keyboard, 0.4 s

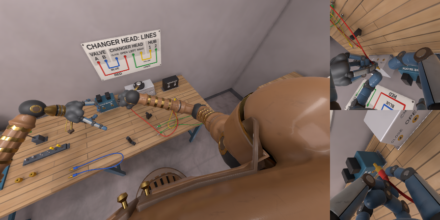R -311 662 561, -47 72 51, 16 64 -75, 0, tips 0 23 141, 15 -1 181, 0 -22 105, -13 1 180. L -441 608 409, 50 75 43, -57 66 -49, 26, tips 0 23 163, 146 0 157, 0 -22 163, -143 0 160. Base. Camera 808, 0 81 58, 100 0 0

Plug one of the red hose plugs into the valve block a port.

R> a83 f9 s39 i3 l7 L> a84 r3 s40 k1 q4 j1
